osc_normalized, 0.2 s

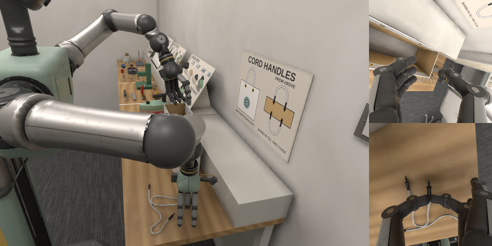R 496 -183 33, 0 0 -100, -28 -96 0, 0, tips 0 -10 129, 23 83 143, 0 6 131, -23 85 143. L 545 88 333, 34 -42 -84, 28 -81 51, 56, tips 0 38 145, 23 -36 147, 0 -36 147, -23 -36 147. Base. Camera 299 -759 659, 26 86 -45, 96 -27 4

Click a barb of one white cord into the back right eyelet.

[0.019, -0.004, 0.159, 0.022, -0.051, -0.194, 1.00, 0.000, 0.000, 0.000, 0.000, -0.009, 0.003, 0.000, 0.000, 0.000, 0.000, 0.000, 0.000, 0.000, 0.000, 0.000, 0.000, 0.000, 0.000, 0.11, 0.000, 0.000, 0.000, 0.000, 0.000, 0.000, 0.000, 0.000, 0.000, 0.000, 0.000, 0.000, 0.000, 0.000, 0.000]
